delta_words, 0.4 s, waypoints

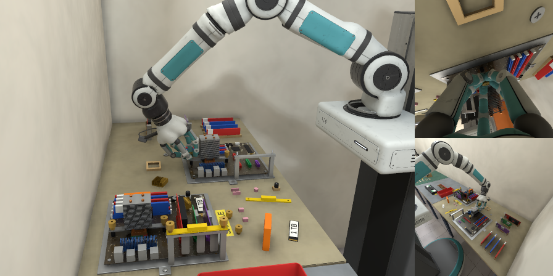R -53 483 1047, 47 85 23, 72 -52 46, 13, tips 0 -7 145, 11 -2 145, 13 12 146, -12 14 149, -8 -5 145. Base. Camera 1332, 0 38 93, 100 -1 0

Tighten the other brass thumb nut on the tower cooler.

R right 2 away 1 tipaway 5 cw 9 tipleft 2 close 13t499505497i494504497m487497495r514485488l508504495 B500500500
